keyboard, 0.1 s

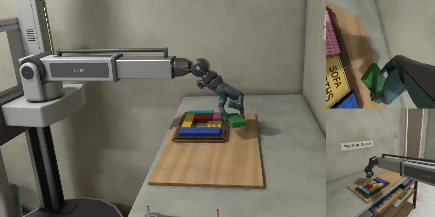R 232 492 1283, 5 89 -45, 98 4 18, 28, tips 15 12 122, 15 78 123, 7 31 72, -8 29 66, -17 30 57. Base. Camera 575, -3 32 95, 100 8 0

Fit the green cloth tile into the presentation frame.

> a19 r1 w13 e3 j2 x15
